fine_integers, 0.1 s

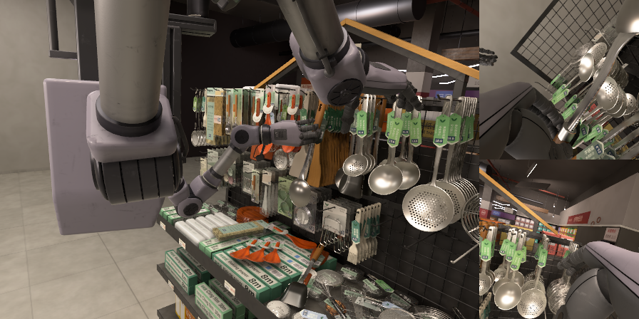R 467 -173 688, 48 41 -78, 87 -10 48, 96, tips 15 -12 123, 26 105 124, 5 106 125, -16 106 122, -40 102 103. L 568 173 602, 97 16 17, -16 99 -1, 14, tips 16 -32 124, 22 -60 125, 5 -61 125, -11 -55 122, -30 -56 109. Base. Camera 36 -646 709, 33 92 -21, 95 -32 5
46671,-17270,68781,20446,20715,10301,9600,1502,-1207,12306,2592,10546,12442,500,10636,12531,-1610,10621,12173,-3973,10203,10318,56806,17310,60242,-1226,13990,1295,1380,1557,-3182,12356,2160,-6012,12549,500,-6111,12540,-1149,-5520,12159,-2984,-5552,10942,0,0,0

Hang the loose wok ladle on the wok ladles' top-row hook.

46671,-17255,68784,20449,20726,10307,9600,1499,-1201,12307,2591,10539,12445,500,10631,12533,-1610,10615,12175,-3972,10200,10320,57658,16501,64212,-1097,13564,1266,0,1857,-6282,11056,1957,-4076,11740,500,-5060,12116,-1155,-5095,11992,-3025,-5627,10944,0,13,1
